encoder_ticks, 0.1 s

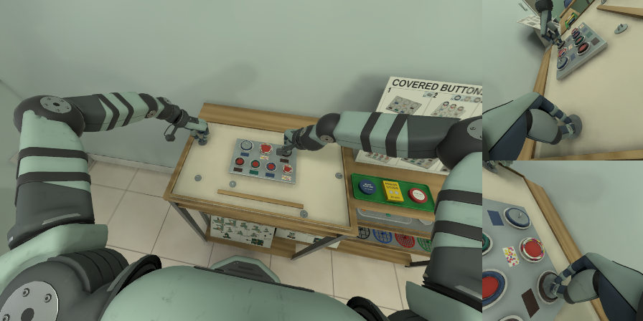R joints 107 22 53 96 37 18 -36, 570 -81 48, 0 0 -100, 96 28 0, 0, tips 12 31 105, 14 47 105, 5 38 53, -8 36 47. L joints 104 41 39 74 11 -34 -98, 575 250 25, 0 -1 -100, -45 89 -1, 0, tips 12 -31 104, 14 -45 106, 6 -36 62, -8 -34 56. Torso joints 753. Base. Head 10 57. Camera 125 13 623, 53 9 -84, 17 -98 0
3264,2301,2648,3136,2469,2252,1640,0,12,31,105,14,47,105,5,38,53,-8,36,47,3233,2512,2487,2886,2175,1662,929,0,12,-31,104,14,-45,106,6,-36,62,-8,-34,56,753,0,0,2048,2161,2697

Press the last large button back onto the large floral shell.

3279,2314,2649,3155,2477,2256,1648,6,12,26,105,13,53,105,5,36,57,-8,35,51,3242,2515,2485,2893,2179,1662,930,0,13,-33,104,15,-42,105,6,-36,62,-8,-34,56,753,0,0,2048,2161,2696
